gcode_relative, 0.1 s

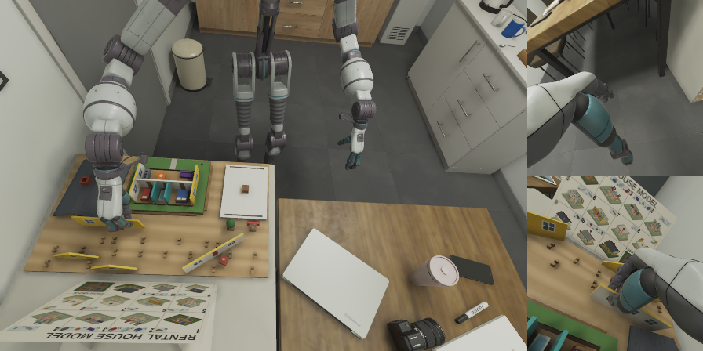R 589 -583 839, 8 -2 -100, 97 -23 8, 0, tips 22 47 152, 33 67 154, 10 67 154. L 304 390 620, -14 -9 -99, -99 -3 15, 119, tips 22 14 152, 30 -130 154, 6 -130 154. Base. Camera 964 -267 1661, -49 17 -85, 20 98 8

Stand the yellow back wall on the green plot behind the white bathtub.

T1 G91 G1 X-1.3 Y7.3 Z15.5 A0.0 B0.7 C0.0 S0.0
